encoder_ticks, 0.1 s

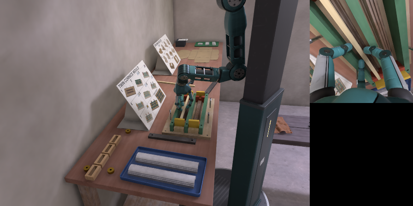R joints -47 -15 116 -37 -94 -110, 261 105 64, -10 -5 -99, -86 50 6, 40, tips 0 -35 153, 13 8 152, -30 17 152. Torso joints 829. Base. Camera -451 978 701, 65 -59 -47, -70 -71 -8
1518,1875,3362,1633,973,795,40,0,-35,153,13,8,152,-30,17,152,829,0,0,2048

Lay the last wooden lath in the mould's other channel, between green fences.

1518,1877,3392,1631,947,776,39,0,-35,153,12,7,152,-30,18,152,829,0,0,2048
